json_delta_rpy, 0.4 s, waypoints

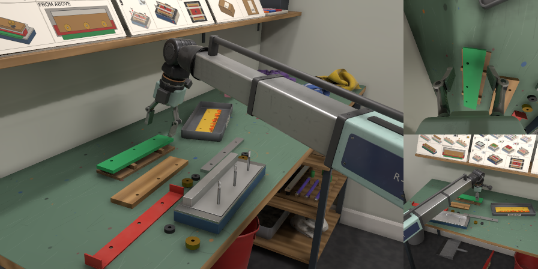R 879 -307 72, 28 3 -96, -96 -9 -28, 68. Base. Camera 235 565 469, 47 -81 -36, -86 -51 3

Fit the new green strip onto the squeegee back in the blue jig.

{"arm": {"position": {"x": 2.2, "y": 93.9, "z": -6.5}, "rotation": {"roll": 0.0, "pitch": 0.7, "yaw": -5.1}}, "base": {"forward": 0.0, "left": 0.1, "turn_left": 0.0}}
